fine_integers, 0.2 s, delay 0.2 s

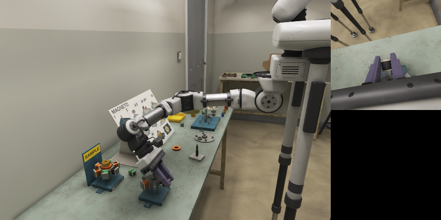R 547 400 80, -64 0 -77, 0 100 0, 21. Base. Camera 295 989 551, 37 -87 -31, -92 -38 -4
54719,39963,8004,-66,-24464,0,2119,0,0,0

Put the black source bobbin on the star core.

55728,39944,8126,-74,-24478,-6,58,-1,-2,1
